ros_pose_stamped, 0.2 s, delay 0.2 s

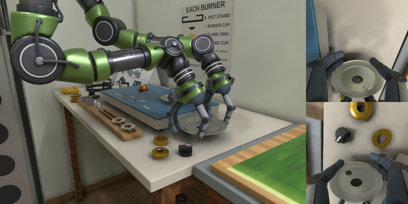R 389 -247 861, -1 0 -100, -48 88 0, 62, tips 0 -40 146, 12 38 147, -12 41 147. L 533 -195 865, 1 1 -100, 19 -98 0, 62, tips 0 39 146, 12 -38 147, -12 -41 147. Base. Camera 54 -797 1131, 37 89 -27, 92 -39 -3
right_pose: {position: {x: 0.3892, y: -0.2469, z: 0.8615}, orientation: {x: 0.248, y: -0.969, z: 0.000, w: 0.006}}
right_gripper: {position: 0.0619}
right_thumb: {thumb_x: 0.0000, thumb_y: -0.0399, thumb_z: 0.1455}
right_index: {index_x: 0.0115, index_y: 0.0377, index_z: 0.1465}
right_middle: {middle_x: -0.0115, middle_y: 0.0405, middle_z: 0.1469}
left_pose: {position: {x: 0.5333, y: -0.1951, z: 0.8649}, orientation: {x: -0.995, y: -0.097, z: -0.007, w: 0.002}}
left_gripper: {position: 0.0617}
left_thumb: {thumb_x: 0.0000, thumb_y: 0.0393, thumb_z: 0.1456}
left_index: {index_x: 0.0115, index_y: -0.0383, index_z: 0.1467}
left_middle: {middle_x: -0.0115, middle_y: -0.0406, middle_z: 0.1469}
base: {forward: 0.0000, left: 0.0000, turn_left: 0.000}

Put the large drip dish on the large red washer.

right_pose: {position: {x: 0.3920, y: -0.1884, z: 0.9307}, orientation: {x: 0.269, y: -0.963, z: 0.000, w: -0.001}}
right_gripper: {position: 0.0593}
right_thumb: {thumb_x: 0.0000, thumb_y: -0.0386, thumb_z: 0.1456}
right_index: {index_x: 0.0115, index_y: 0.0367, index_z: 0.1465}
right_middle: {middle_x: -0.0115, middle_y: 0.0387, middle_z: 0.1470}
left_pose: {position: {x: 0.5243, y: -0.1337, z: 0.9311}, orientation: {x: -0.993, y: -0.120, z: 0.000, w: 0.001}}
left_gripper: {position: 0.0598}
left_thumb: {thumb_x: 0.0000, thumb_y: 0.0399, thumb_z: 0.1456}
left_index: {index_x: 0.0115, index_y: -0.0390, index_z: 0.1467}
left_middle: {middle_x: -0.0115, middle_y: -0.0344, middle_z: 0.1459}
base: {forward: 0.0001, left: -0.0001, turn_left: 0.000}
